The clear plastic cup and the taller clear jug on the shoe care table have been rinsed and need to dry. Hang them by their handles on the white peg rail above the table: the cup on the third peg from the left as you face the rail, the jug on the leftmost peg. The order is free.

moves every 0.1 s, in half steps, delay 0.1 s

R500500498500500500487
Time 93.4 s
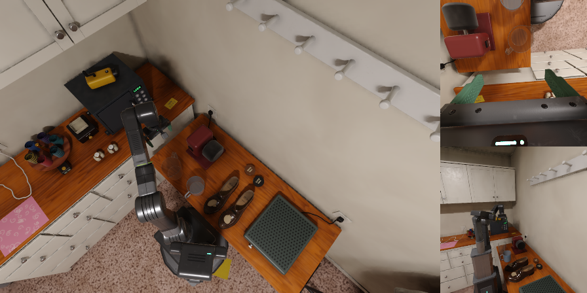C566 R430752372500600500432500427110e439719283

R498508498503496497500
R495518497506488491480
R492530492511478486500
R492542490512472482469
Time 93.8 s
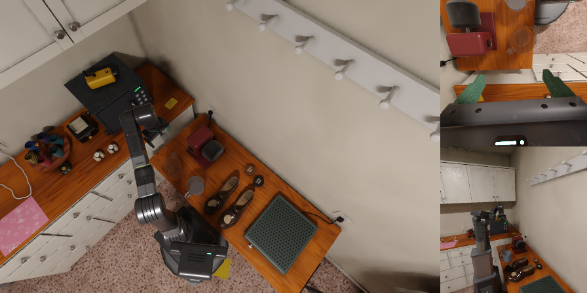C566 R430755372504600503437505423092e439719282

R494548489513466478500
R493548492513464476496
R492548492513462476500
R493546492511460476495
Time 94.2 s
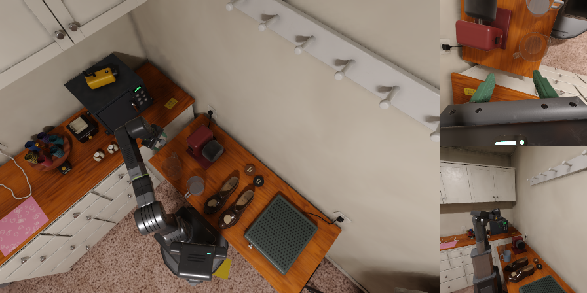C566 R428767370520596517465523409067e441718272

R493544492510460475500
R493544494510460475483
R493544494509460477500
R493544494507460477497
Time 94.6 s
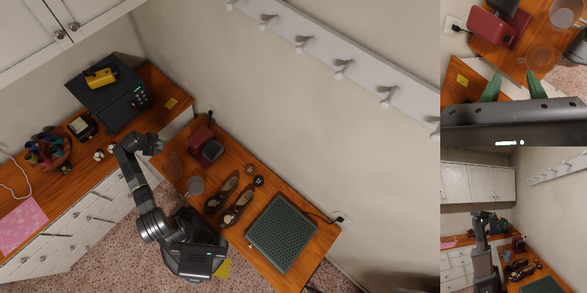C566 R427776369529591530494533406045e443718267

R493542496505460477500
R491542496505460479500
R491542496505458479500
R491542494505458479500
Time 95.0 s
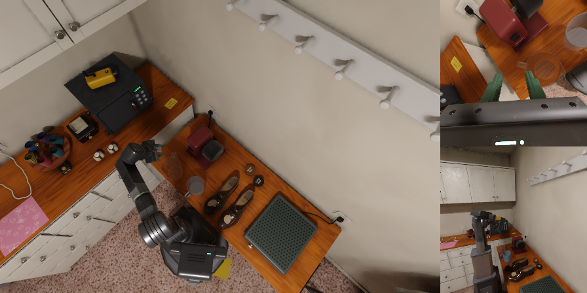C566 R425786368533583544533534412042e447718263

R489542494503458478500
R489544495501460478500
R489544495501460478500
R489546495499458477500
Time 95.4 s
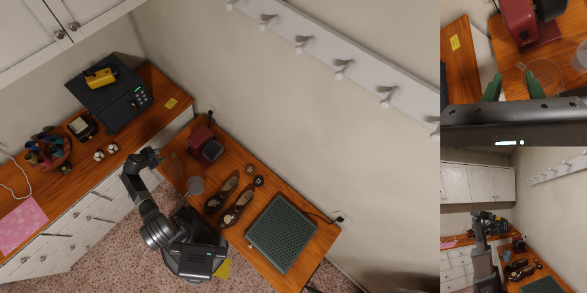C566 R423796367531577555563526427042e448718262

R487546493499458477500
R487546493498458479500
R486548491497458479500
R486550491495460478500
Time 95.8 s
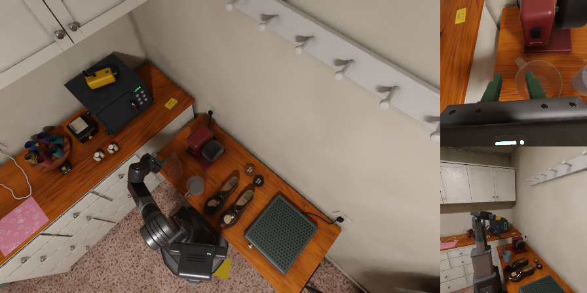C566 R420805366526574563584515448042e448718262

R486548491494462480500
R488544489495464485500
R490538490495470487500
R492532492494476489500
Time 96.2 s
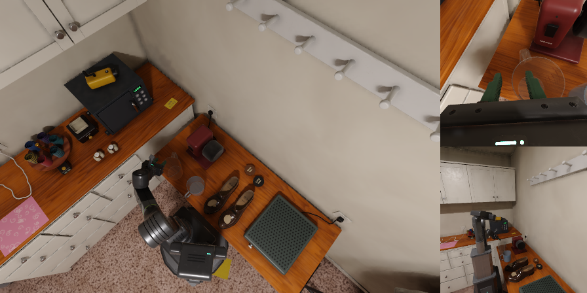C566 R417815364519573566596500473042e446718264

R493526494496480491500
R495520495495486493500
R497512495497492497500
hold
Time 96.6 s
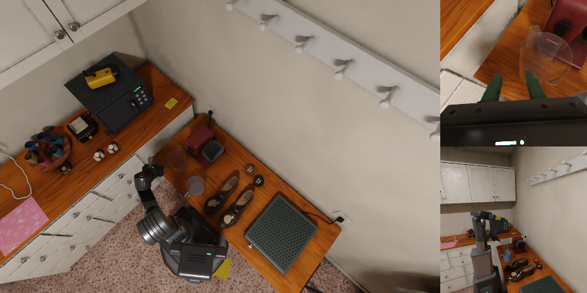C566 R416820362515574565599493486042e444718266

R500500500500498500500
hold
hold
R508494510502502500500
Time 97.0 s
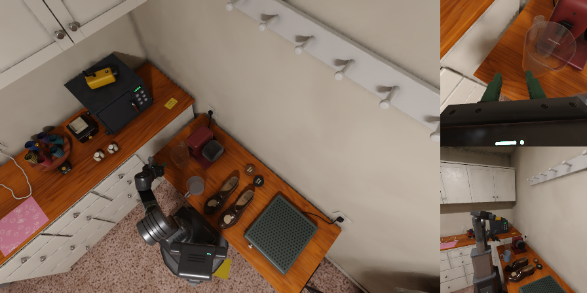C566 R416820362514574565599493487042e445718266

R518486529502502502500
R527486547502500502500
R532490558
R534496559
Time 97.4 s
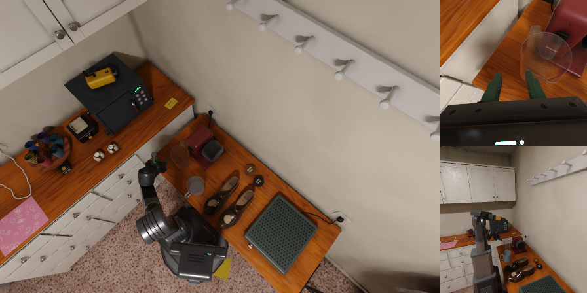C566 R421818371513574566599494486042e443718269

R530504552
R524508540500500498500
R518508531498498498500
R511506517
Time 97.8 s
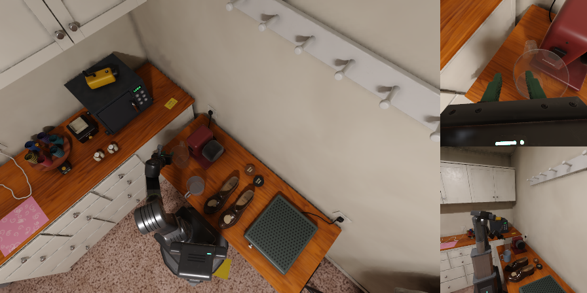C566 R426819380514574566599493487042e440718274

hold
R500498500
hold
hold
hold
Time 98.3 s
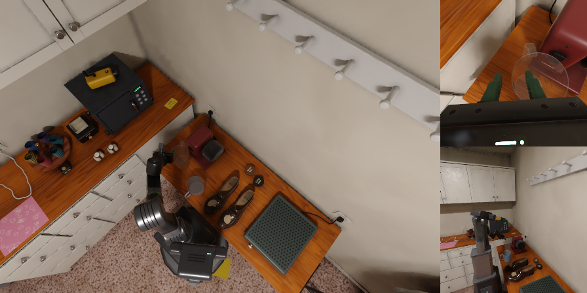C566 R427820382513574566599493487042e439718276

hold
hold
R498500498
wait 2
R500502500
R501520506
R504540511
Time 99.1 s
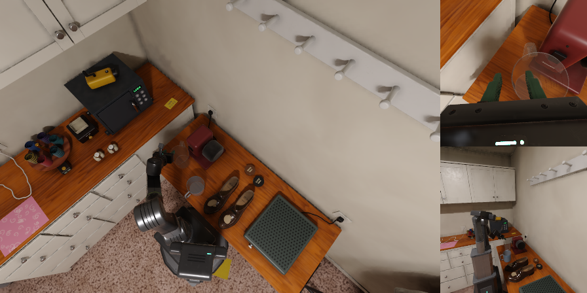C566 R427820382513574566599493487042e439718277

R503550513
R502550511
R500540508
R501528504
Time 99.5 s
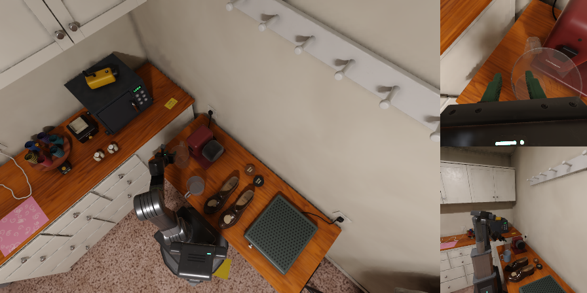C566 R428831385514574565599493487042e437720289

R502514500
hold
hold
R500498500500502500460
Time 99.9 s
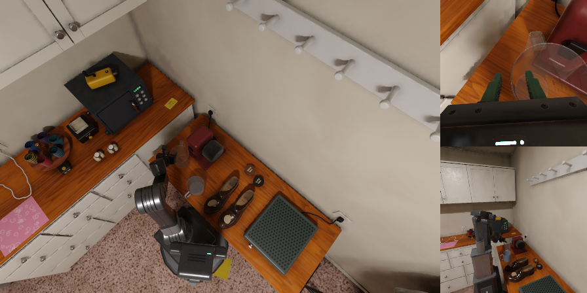C566 R428834385514574566599493487042e437721291

R500498500500502500460
R498498500500500500460
hold
R500500498500500500470
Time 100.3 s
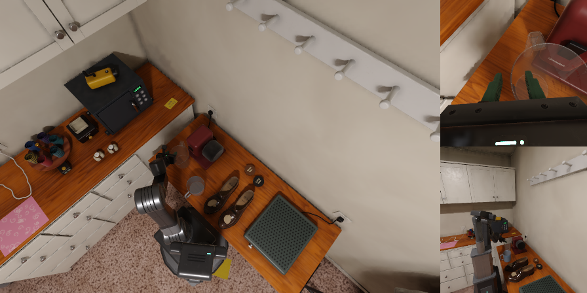C566 R428833385514574565599493487019e436721291

R500500498
hold
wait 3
R500498498
R500490498e500490500
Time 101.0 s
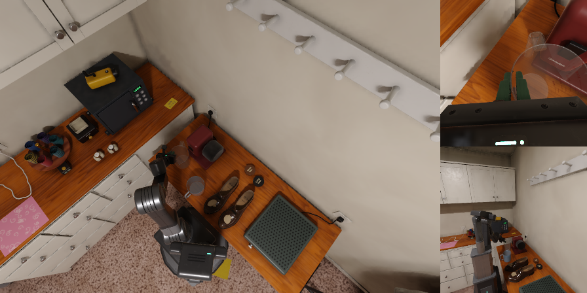C566 R428833385514574565599493487008e436721291

R500478500e500478502
R500466500e500466502
R498456498e501460496
R498446498e500456490
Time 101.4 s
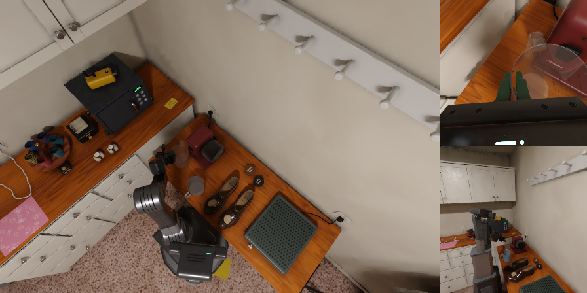C566 R428829385514574565599493487008e436717291

R500446498500500498500e500456490
R500452498e501458496
R500458500e500458500
R500458500e500458500
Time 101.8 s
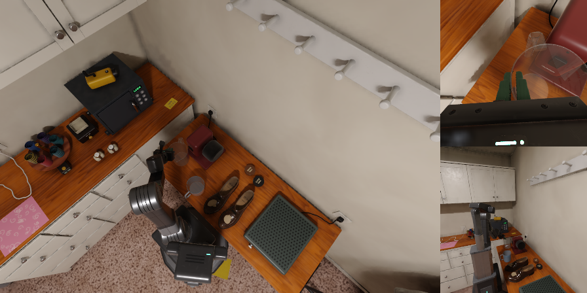C566 R428817385514574565599493487008e436705289

R500460498e500460502
R498458498e500458500
R500456498e500458498
R500458498e502458500
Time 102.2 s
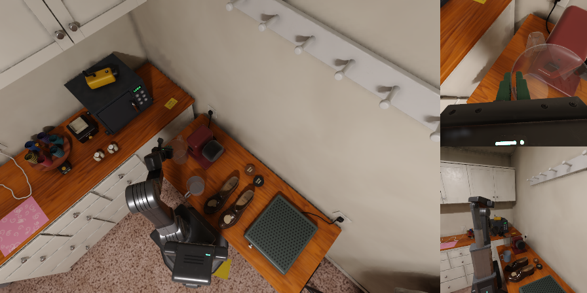C566 R428810385514574565599493487008e436698289

R500458498e502458502
R500456500e500458500
R500456500e500458498
R498458498e500460500
